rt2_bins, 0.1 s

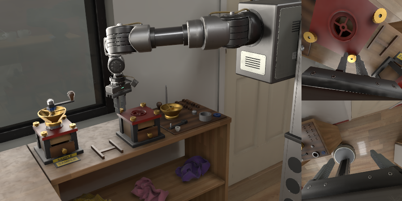R 454 -283 368, 0 0 -100, 0 -100 0, 110. L 488 508 127, 0 -1 -100, -29 96 -1, 24. Base. Camera -782 1090 674, 81 -47 -35, -52 -85 -5

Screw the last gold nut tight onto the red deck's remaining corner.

0 128 128 128 128 128 128 0 128 128 128 127 128 85 255 128 128 128
